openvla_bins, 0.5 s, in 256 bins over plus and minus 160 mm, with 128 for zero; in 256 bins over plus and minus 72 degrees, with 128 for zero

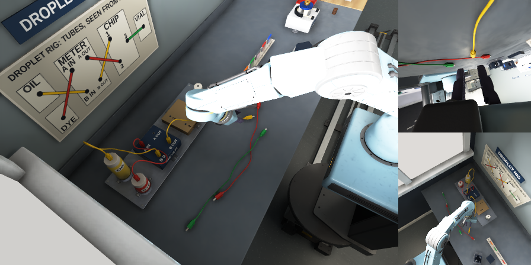R 132 -45 764, 65 15 75, -26 -88 40, 22. Camera 1545, -6 -52 -85

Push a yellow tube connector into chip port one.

141 121 147 121 144 124 79
